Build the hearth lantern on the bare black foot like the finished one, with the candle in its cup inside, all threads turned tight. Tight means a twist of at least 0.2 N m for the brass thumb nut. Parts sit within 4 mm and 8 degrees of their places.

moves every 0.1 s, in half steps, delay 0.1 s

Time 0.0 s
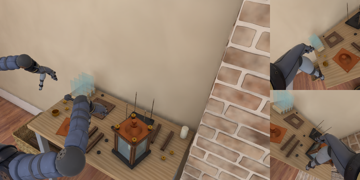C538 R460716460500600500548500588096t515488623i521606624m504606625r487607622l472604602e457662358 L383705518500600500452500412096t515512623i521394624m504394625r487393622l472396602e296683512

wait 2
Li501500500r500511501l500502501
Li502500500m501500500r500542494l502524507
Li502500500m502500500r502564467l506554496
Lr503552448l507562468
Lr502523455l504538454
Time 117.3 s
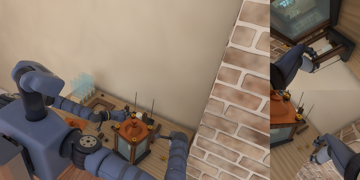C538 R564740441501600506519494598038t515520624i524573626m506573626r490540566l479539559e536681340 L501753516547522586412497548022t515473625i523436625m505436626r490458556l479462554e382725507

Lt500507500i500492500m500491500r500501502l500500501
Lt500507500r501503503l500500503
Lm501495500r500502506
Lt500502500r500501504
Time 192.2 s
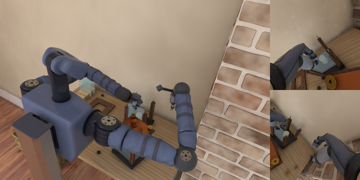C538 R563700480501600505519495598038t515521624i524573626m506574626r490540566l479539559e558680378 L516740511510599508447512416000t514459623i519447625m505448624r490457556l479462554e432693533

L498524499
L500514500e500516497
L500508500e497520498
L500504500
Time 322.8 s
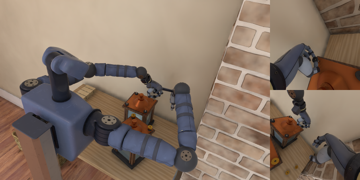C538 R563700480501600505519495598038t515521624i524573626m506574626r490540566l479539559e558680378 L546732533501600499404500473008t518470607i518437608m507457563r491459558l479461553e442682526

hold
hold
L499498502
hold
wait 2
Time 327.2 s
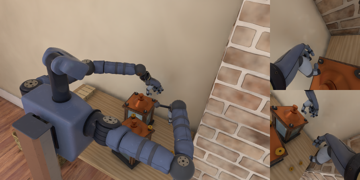C538 R563724473501600505520495598040t515519624i524574626m506575626r490540566l479539559e552678367 L544725533502600500404502473018t517476606i517430608m506456574r490460566l479461560e439678529

R495602469500502500500 L455408504501500488500
R495602469 L453406503504502488500e442450532
R498602469498502499500 L455404504504502488500
R498602469498504499500 L453406503503500490500
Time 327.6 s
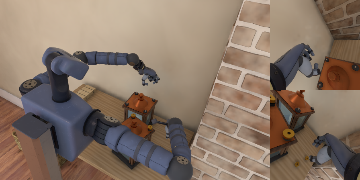C538 R562746466501600505521495598040t515519624i524574626m506575626r490540566l479539559e550676364 L535705534511599502404511473018t517476606i517430608m506456574r490460566l479461560e427669536

R497604470 L450410503501500488500
R499596472 L444422506502502487500
R498586476500502500500 L432440507504502488500
R497566480 L417462508503500490500e412488525
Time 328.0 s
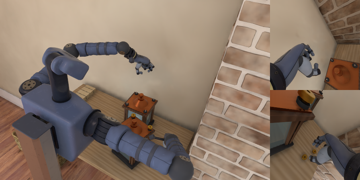C538 R562768459501600504523495597040t515519624i524574626m506575626r490540566l479539559e552679367 L525686535520598504406521474018t517476606i517430608m506456574r490460566l479461560e414661541

R498542486 L404482509503500490500e397500526
R499522492 L396494510503502490500e389514522
L393500510503502490500e384524516
L391502509501500488500e381526506
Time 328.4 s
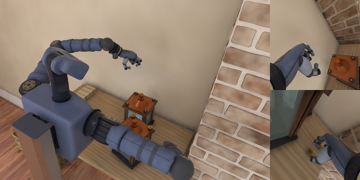C538 R562779456501600505524495597040t515519624i524574626m506575626r490540566l479539559e553681369 L505680537529595507408530475018t517476606i517430608m506456574r490460566l479461560e392661547

L393502510501500488500e378530497
L394502509504502488500e379530485
L394502509504502488500e380528474
L398502509503502490500
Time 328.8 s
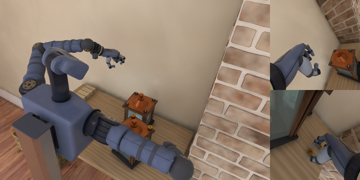C538 R562779456501600504524495597040t515519624i524574626m506575626r490540566l479539559e553682369 L482680539538592510411539476018t517476606i517430608m506456574r490460566l479461560e366667546

L410502508502500491500
L431502506500500493500
L456500505
R502502501 L478500503501502498500
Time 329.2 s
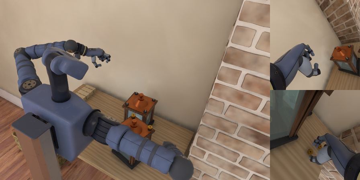C538 R562779456501600504524495597040t515519624i524574626m506575626r490540566l479539559e553682369 L462680541545588511414547477018t517476606i517430608m506456574r490460566l479461560e344673538

hold
hold
hold
hold
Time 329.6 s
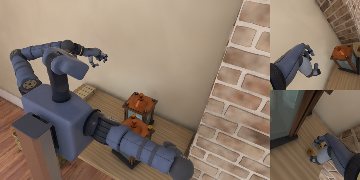C538 R562779456501600504524495597040t515519624i524574626m506575626r490540566l479539559e553682369 L460680541546588511415547479018t517476606i517430608m506456574r490460566l479461560e340674536

hold
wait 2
R500506500
R500516500
R501524498
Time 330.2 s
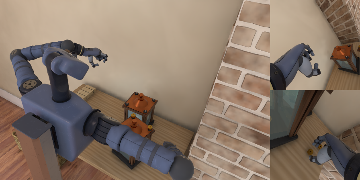C538 R562780456501600504524495597040t515519624i524574626m506575626r490540566l479539559e553682369 L460680541546588511415547478018t517476606i517430608m506456574r490460566l479461560e340674536

R501530498
R500526500
R500518500
hold
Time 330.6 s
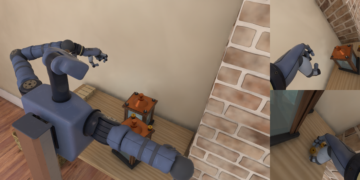C538 R562786456501600505524495597040t515519624i524574626m506575626r490540566l479539559e555685372 L460680541546588511415547478018t517476606i517430608m506456574r490460566l479461560e340674536

R498502499
hold
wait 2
Rt500506500i500494500m500494500
hold
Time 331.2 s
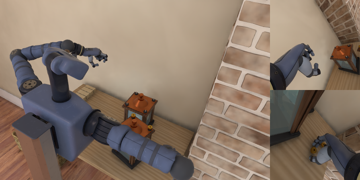C538 R562786456501600504524495597040t515519624i524574626m506574626r490540566l479539559e555685372 L460680541546588511415547478018t517476606i517430608m506456574r490460566l479461560e340674536

Ri500494500m500494500
Rt500505500i499494500m500494500
Rt500504500i500494500m500494500
Rt500504500i500494500m500494500
